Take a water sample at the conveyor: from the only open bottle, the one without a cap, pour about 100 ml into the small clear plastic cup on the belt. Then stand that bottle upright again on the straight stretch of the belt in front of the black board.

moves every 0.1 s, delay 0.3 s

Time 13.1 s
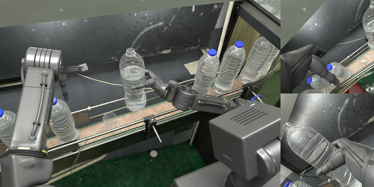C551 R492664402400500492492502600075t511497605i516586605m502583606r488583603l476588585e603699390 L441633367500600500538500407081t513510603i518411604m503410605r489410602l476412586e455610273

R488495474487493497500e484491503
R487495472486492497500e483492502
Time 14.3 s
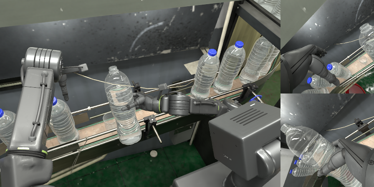C551 R483671376405501468473551581076t509498605i517587605m503584606r489584603l476588585e591700388 L441633367500600500538500407081t513510603i518411604m503410605r489410602l476412586e455610273

R503524478483494493500t511534500m500483500r500491501e501512493
R503524481483495493500e501512493
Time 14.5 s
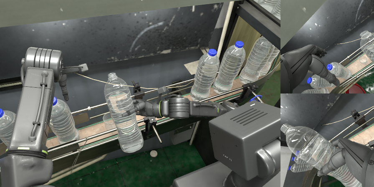C551 R483676372407501464472560575076t509498605i517588605m503585606r489585603l476588585e591702387 L441633367500600500538500407081t513510603i518411604m503410605r489410602l476412586e455610273

R503524484483496493500t512534500e502511494
R504522488484497493500
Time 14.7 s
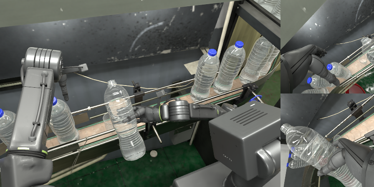C551 R484681368408500461471568567076t509498605i517588604m503585606r489585603l476588585e592704386 L441633367500600500538500407081t513510603i518411604m503410605r489410602l476412586e455610273

R504520491485498492500
R504517492487498493500
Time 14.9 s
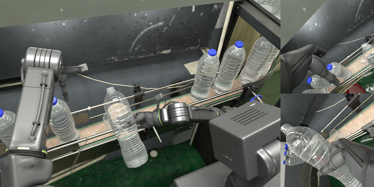C551 R484685364409500458472575560076t509498605i517588604m502585606r489585603l476588585e592707384 L441633367500600500538500407081t513510603i518411604m503410605r489410602l476412586e455610273

R503515493488499494500t512533500i498484503
R503512494490499495500
